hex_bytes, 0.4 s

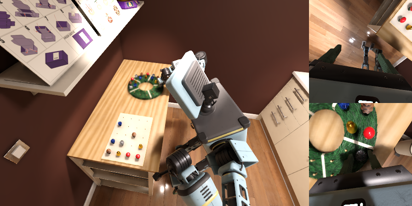R 90 951 1131, -16 94 31, 85 -2 52, 43. L 101 733 201, -1 100 0, -18 0 98, 110. Base. Camera 1837, 2 73 68, 100 -3 0

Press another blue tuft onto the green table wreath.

87570D59183980577379B800800800800800800000800800800
